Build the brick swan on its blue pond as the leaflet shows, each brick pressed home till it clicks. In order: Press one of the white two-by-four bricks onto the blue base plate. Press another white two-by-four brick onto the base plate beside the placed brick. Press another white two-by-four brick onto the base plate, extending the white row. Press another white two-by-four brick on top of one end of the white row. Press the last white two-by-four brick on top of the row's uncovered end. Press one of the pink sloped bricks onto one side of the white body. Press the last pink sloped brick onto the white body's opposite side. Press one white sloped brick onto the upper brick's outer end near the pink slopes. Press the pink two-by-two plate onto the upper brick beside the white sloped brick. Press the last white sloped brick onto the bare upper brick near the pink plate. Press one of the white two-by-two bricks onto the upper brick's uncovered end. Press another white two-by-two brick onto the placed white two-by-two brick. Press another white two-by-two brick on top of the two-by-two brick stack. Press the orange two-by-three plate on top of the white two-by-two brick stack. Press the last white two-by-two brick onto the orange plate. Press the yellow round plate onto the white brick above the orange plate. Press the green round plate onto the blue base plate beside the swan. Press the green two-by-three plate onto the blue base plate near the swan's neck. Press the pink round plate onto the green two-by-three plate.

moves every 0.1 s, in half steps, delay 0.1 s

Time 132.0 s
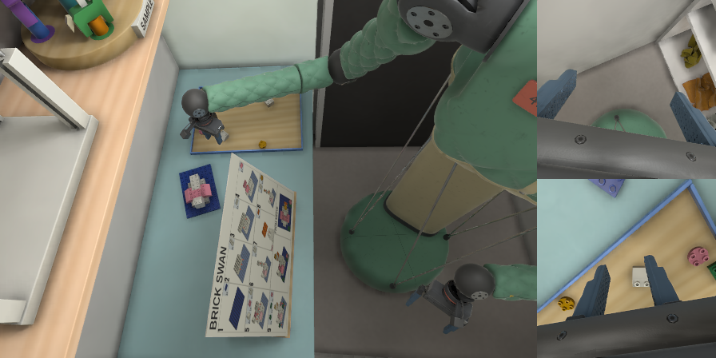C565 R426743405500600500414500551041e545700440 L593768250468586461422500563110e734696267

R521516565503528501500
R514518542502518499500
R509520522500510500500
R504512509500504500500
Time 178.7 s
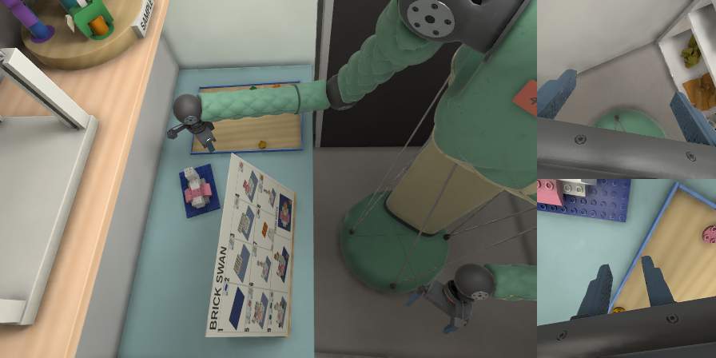C565 R425734393500600500438500578035e543708423 L593768250468586461422499563110e734696267

R570514586498462501500e581466580
R569514587500462500500e579462574
R569514587500460500500
R569514587500460500500
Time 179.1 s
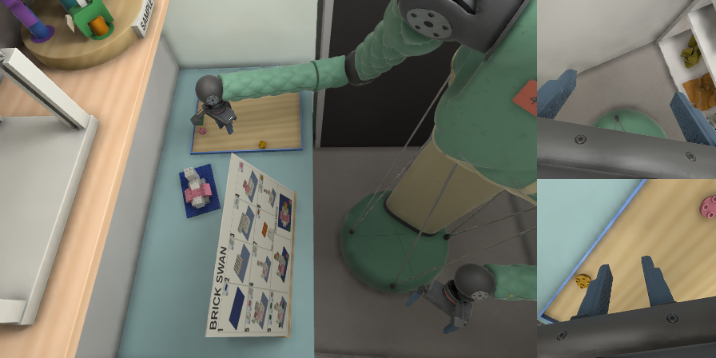C565 R439736411500600500418500558035e560701441 L593768250468586461422500563110e734696267

R568516585500462500500
R570518586500462500500e576444562
R570518586500460500500e577442558
R569518587500460500500e573438555
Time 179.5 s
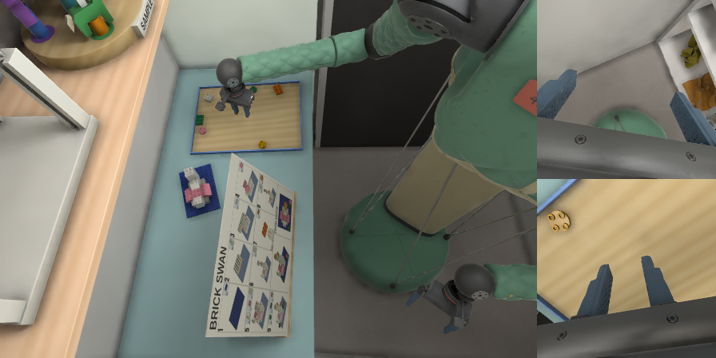C565 R454739430500600500405500532035e576689456 L593768250468586461422500563110e734696267

R566518586500462500500e570436552
R567520583500462500500e565436545
R568520585500460500500e564434543
R568520585500462500500e567456519
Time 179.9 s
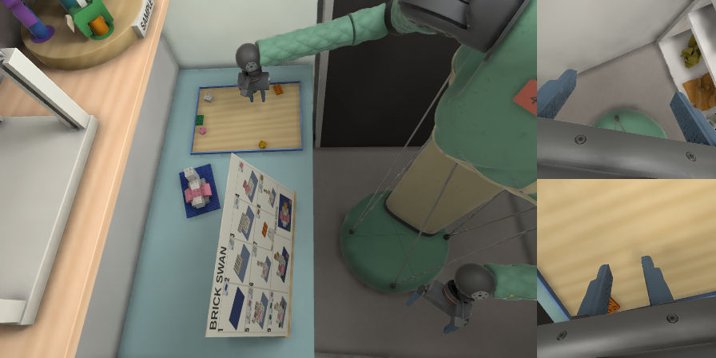C565 R468743448500600500400500504035e591676467 L593768250468586461422500563110e734696267

R564522580500464500500e565484491
R558522570500468500500e559508470
R546522557500472500500e546508475
R532524537500482500500
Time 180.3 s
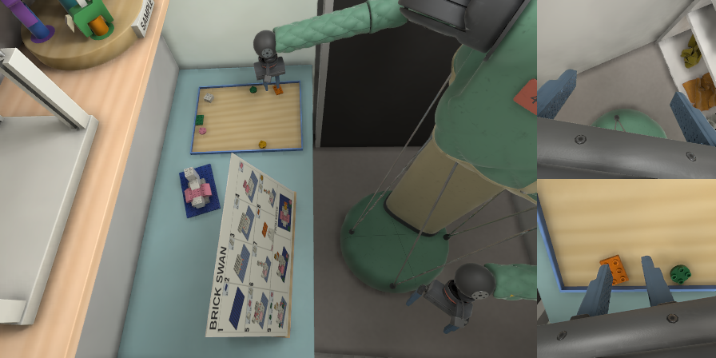C565 R481747465500600499403500477035e604671467 L593768250468586461422500563110e734696267

R518522523502490499500
R507514508
hold
hold
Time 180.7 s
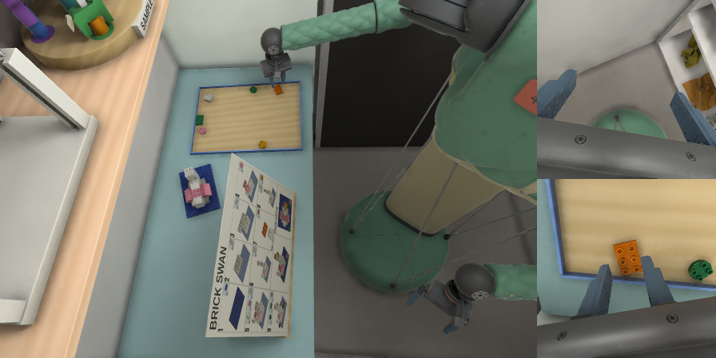C565 R486751470500600500405500469035e608670466 L593768250468586461422500563110e734696267

hold
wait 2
R497502497
hold
hold
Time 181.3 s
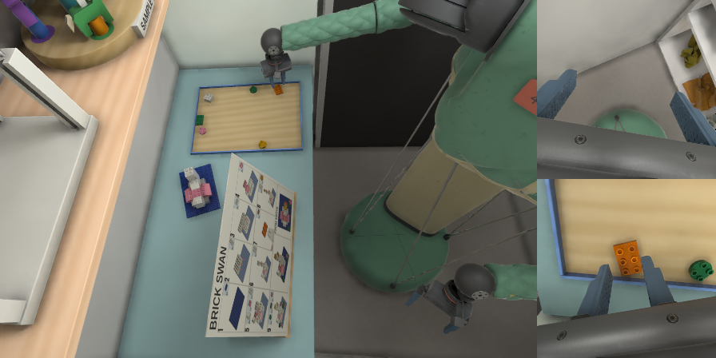C565 R485751470500600500405500469035e608670466 L593768250468586461422500563110e734696267

hold
R501514497
R501526497
R501534497
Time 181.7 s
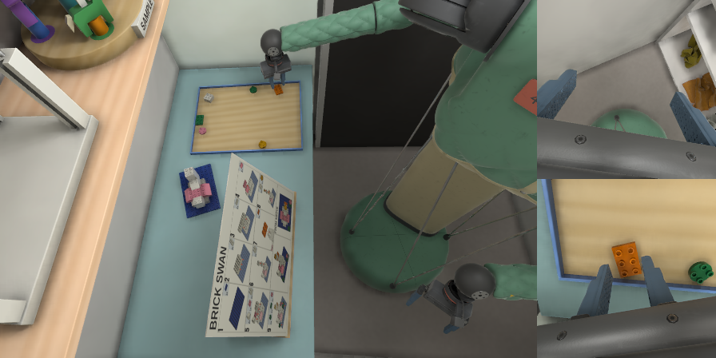C565 R485753470500600500405500469035e607671466 L593768250468586461422500563110e734696267

R500532500
R500526500e498512490
R500520500
R501512497
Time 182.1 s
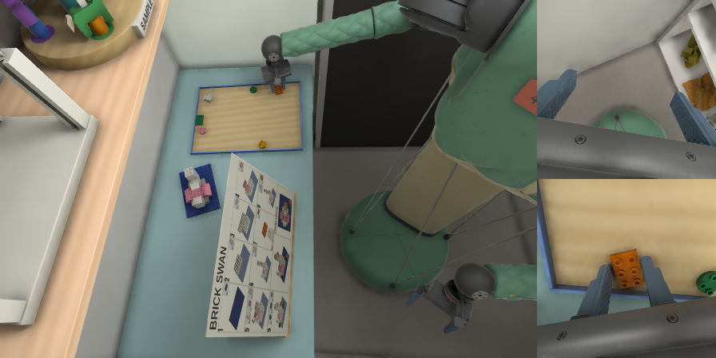C565 R485758470500600500405500469035e606673465 L593768250468586461422500563110e734696267

hold
hold
R500502500500498500465
hold
hold
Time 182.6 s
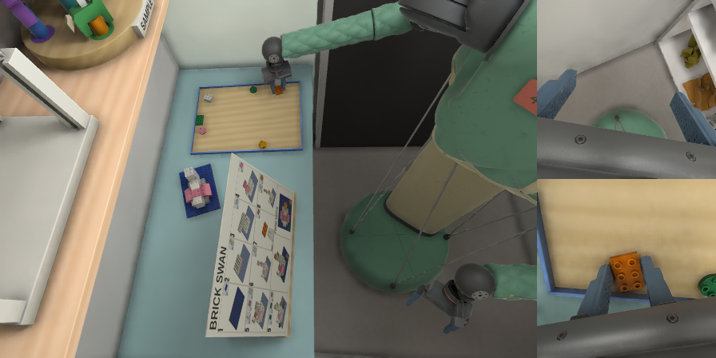C565 R485759470500600500405500469035e606673464 L593768250468586461422500563110e734696267

hold
hold
hold
R499484498
R496470495
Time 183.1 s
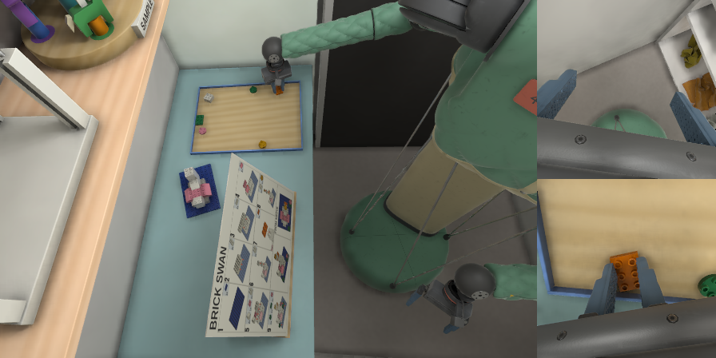C565 R485759470500600500405500468024e606673464 L593768250468586461422500563110e734696267

R482466475
R464470452500502500500e475514497
R448470432e460526492
R437472422e448530493
